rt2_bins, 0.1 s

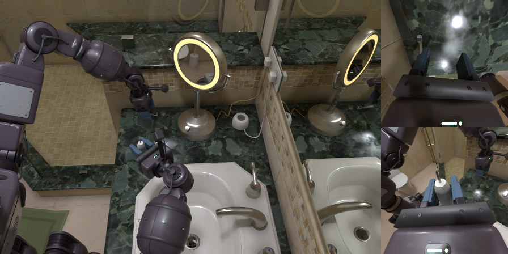R 552 231 307, -66 74 -14, 74 67 1, 28. L 546 572 93, 23 -11 -97, -16 -98 7, 59. Camera 672 -345 1087, 4 64 -77, 100 -5 1

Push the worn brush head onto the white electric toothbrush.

0 128 128 128 128 128 128 255 127 133 123 132 127 131 25
